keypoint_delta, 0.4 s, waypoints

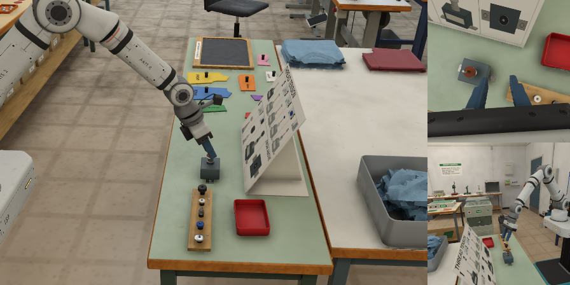R 10 748 1231, 40 91 14, 34 0 -94, 36. Base. Camera 877, 2 50 86, 100 -3 0

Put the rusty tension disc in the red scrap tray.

R504510562497496512509496517
